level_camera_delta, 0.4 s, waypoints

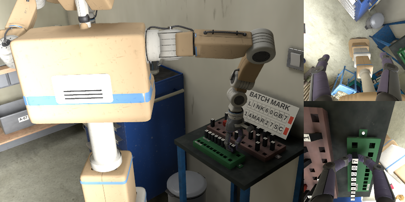R 282 807 1160, -2 100 -2, -82 -3 -57, 8, tips 0 -11 145, 0 13 146. L -307 471 1490, 0 100 0, 100 0 -9, 126, tips 0 75 146, 0 -74 147. Base. Camera 859, -3 44 90, 100 8 0

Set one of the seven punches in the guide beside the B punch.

R499500500500500500495t500499500i500501500 L500500500500500500500 B500500500
